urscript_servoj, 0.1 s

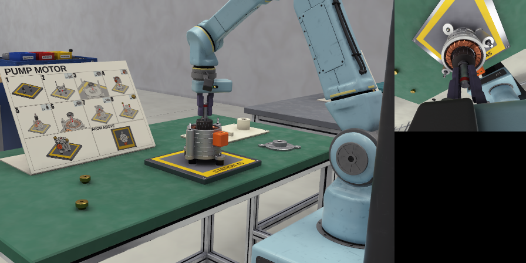R joints 1 20 1 105 -18 64 10, 522 -5 155, 1 0 -100, -46 -89 0, 14. Torso joints 482. Camera -304 899 382, 66 -71 -23, -73 -69 2
servoj([0.0245, 0.3460, 0.0150, 1.8376, -0.3061, 1.1137, 0.1691])
rq_move(206)
set_torso([0.482])

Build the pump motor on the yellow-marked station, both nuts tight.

servoj([0.0550, 0.3509, 0.0559, 1.8451, -0.3214, 1.0991, 0.1931])
rq_move(255)
